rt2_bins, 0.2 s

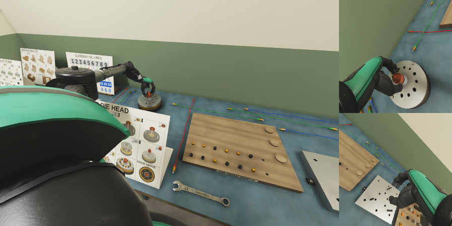R 602 -301 307, 1 0 -100, 87 50 1, 31, tips 15 23 124, 24 70 125, 6 70 125, -10 40 66, -21 39 60. L 490 655 104, -1 1 -100, -100 8 1, 37, tips 15 -20 125, 24 -73 125, 6 -73 125, -10 -41 61, -21 -40 55. Base. Head 43 40. Camera 72 58 558, 54 52 -66, 69 -73 -2

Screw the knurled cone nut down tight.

0 128 128 128 128 128 128 172 128 128 128 128 128 128 128 128 128 128 128 128 128 128 128 127 127 128 129 127 178 154 128 128 128 128 128 128 128 128 128 128 128 128 128 129 129 128 128 128 128 128
